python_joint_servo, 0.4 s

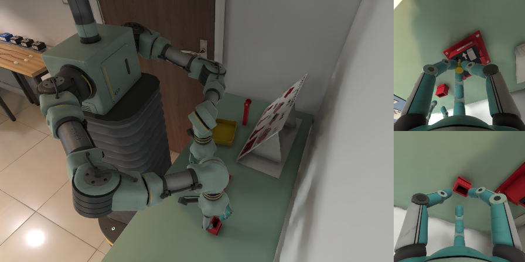R joints 88 43 -106 90 -117 84 121, 540 -273 94, 3 1 -100, 15 99 2, 37, tips 0 -25 146, 23 14 146, -23 13 146. L joints 74 0 -86 87 -144 113 131, 447 -89 102, 0 0 -100, 14 99 0, 10, tips 0 13 145, 11 -6 146, -11 -7 146. Torso joints 413. Base. Camera 639 -656 860, -26 68 -69, 94 33 -3
right.servo_j([1.529, 0.757, -1.845, 1.566, -2.044, 1.469, 2.118])
right.gripper.move(0.037)
right.move_thumb(0.000, -0.025, 0.146)
right.move_index(0.023, 0.014, 0.146)
right.move_middle(-0.023, 0.013, 0.146)
left.servo_j([1.289, 0.006, -1.509, 1.520, -2.509, 1.968, 2.282])
left.gripper.move(0.010)
left.move_thumb(0.000, 0.013, 0.145)
left.move_index(0.011, -0.006, 0.146)
left.move_middle(-0.011, -0.007, 0.146)
torso.move(0.413)
base.move(0.000, 0.000, 0.000)

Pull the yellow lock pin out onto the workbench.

right.servo_j([1.690, 0.847, -1.849, 1.774, -2.024, 1.631, 2.138])
right.gripper.move(0.029)
right.move_thumb(0.000, -0.022, 0.146)
right.move_index(0.020, 0.012, 0.146)
right.move_middle(-0.019, 0.011, 0.146)
left.servo_j([1.304, 0.238, -1.499, 1.597, -2.459, 1.927, 2.153])
left.gripper.move(0.000)
left.move_thumb(0.000, 0.006, 0.142)
left.move_index(0.000, 0.000, 0.140)
left.move_middle(0.000, 0.000, 0.140)
torso.move(0.415)
